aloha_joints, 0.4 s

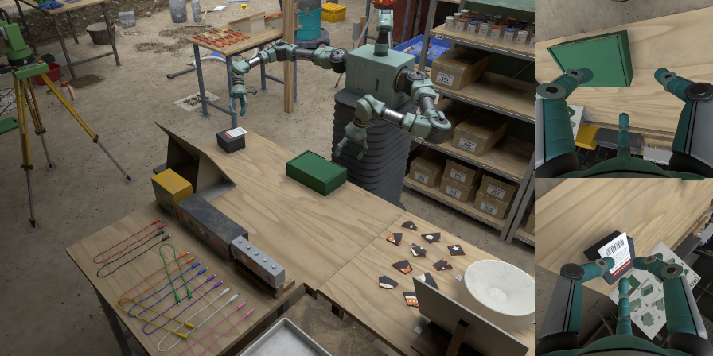R joints 62 85 -72 74 152 -74 -36, 466 -547 939, 43 50 -75, 70 34 63, 31, tips 0 -24 147, 20 12 147, -20 12 146. L joints 83 46 -72 117 125 -107 34, 459 156 998, 9 -25 -96, -32 91 -26, 96, tips 0 56 147, 48 -29 147, -48 -28 147. Torso joints 362. Base. Camera 1774 1049 2030, -55 -59 -60, -71 70 -4
[1.446, 0.804, -1.259, 2.039, 2.182, -1.865, 0.590, 0.67, 0.000, 0.056, 0.147, 0.048, -0.029, 0.147, -0.048, -0.028, 0.147, 1.082, 1.483, -1.255, 1.283, 2.649, -1.300, -0.630, 0.22, 0.000, -0.024, 0.147, 0.020, 0.012, 0.147, -0.020, 0.012, 0.146, 0.362, 0.000, 0.000, 0.000]

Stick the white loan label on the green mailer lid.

[1.447, 0.804, -1.259, 2.038, 2.183, -1.865, 0.589, 0.67, 0.000, 0.056, 0.147, 0.048, -0.029, 0.147, -0.048, -0.028, 0.147, 0.902, 1.473, -1.186, 1.202, 2.884, -1.266, -0.765, 0.22, 0.000, -0.024, 0.146, 0.021, 0.012, 0.146, -0.020, 0.012, 0.146, 0.362, 0.000, 0.000, 0.000]
